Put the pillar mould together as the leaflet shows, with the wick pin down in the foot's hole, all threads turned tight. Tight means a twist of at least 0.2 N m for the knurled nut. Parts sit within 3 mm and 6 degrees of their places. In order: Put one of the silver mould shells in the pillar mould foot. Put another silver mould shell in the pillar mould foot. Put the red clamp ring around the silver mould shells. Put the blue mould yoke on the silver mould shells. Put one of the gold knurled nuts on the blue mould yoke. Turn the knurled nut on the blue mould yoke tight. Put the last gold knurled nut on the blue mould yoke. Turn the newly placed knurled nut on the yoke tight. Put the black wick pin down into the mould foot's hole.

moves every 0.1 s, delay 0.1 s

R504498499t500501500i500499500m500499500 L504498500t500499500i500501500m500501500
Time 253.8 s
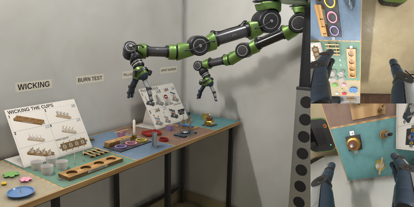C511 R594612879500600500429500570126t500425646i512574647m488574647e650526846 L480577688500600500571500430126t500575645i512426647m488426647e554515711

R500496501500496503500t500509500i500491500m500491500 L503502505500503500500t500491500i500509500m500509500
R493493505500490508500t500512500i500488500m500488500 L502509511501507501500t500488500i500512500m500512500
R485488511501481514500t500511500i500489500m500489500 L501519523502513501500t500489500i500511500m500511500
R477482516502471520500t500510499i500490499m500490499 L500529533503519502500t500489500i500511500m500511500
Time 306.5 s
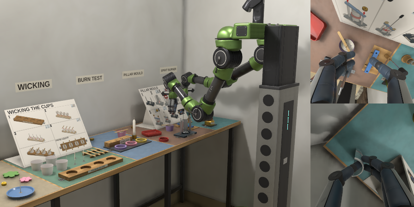C511 R560639954501600496528496404000t500493644i512506646m488507646e622580874 L531628845501600500541500591033t500525646i512475647m488476647e570615769

hold
R501488499 L495500495501501503500
R501476498 L488501491501502506500
R503459495 L477502483501504511500
R506448489 L465503475502507516500
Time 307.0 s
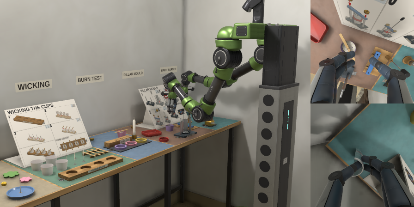C511 R560635954501600496528496404000t500493644i512506646m488507646e622580874 L529628843497600501542501591033t500525646i512475647m488476647e570616769

R513444477 L453503464501510523500
R521448465 L444501454501512528500
R529460452499499500500 L440498445498514532500
R533470444499498500500 L440494439496515534500
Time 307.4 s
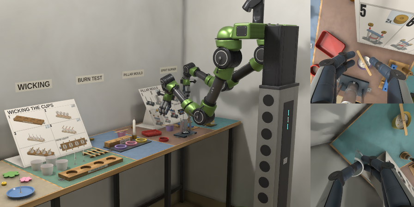C511 R564618947501600497528497404000t500494644i512506646m488507646e624585871 L513629833473596504550510586033t500525646i512475647m488476647e571618763

R534479438499496499500 L443490434493516535500
R531483435499494499500 L448487430490517535500
R526486432499492499500 L455484426486518535500
R520487430499491499500 L461481423483519535500
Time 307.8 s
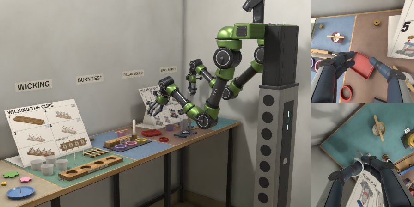C511 R573611928501600497532497405000t500494644i512506646m488507646e629599861 L494626812440580507556536574033t500525646i512475647m488476647e575622753

R513489428499489499500 L470478420478520534500
R507491427499488499500 L478475417474521532500
R502492426499487499500 L489474415469522530500
R498493426499487500500 L499474414464524528500
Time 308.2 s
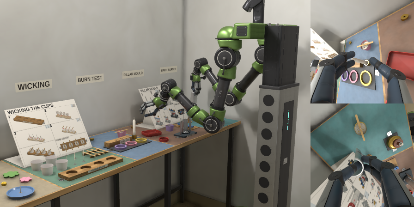C511 R577608905501600497543497410000t500494644i512506646m488507646e633608850 L482618787416554509551570550033t500525646i512475647m488476647e583625743

R494494427499486500500 L511477414459526524500
R491495427499486501500 L522481416454527519500
R489496428500485501500 L534487420451528512500
R488496428500485502500 L542496424449528506500
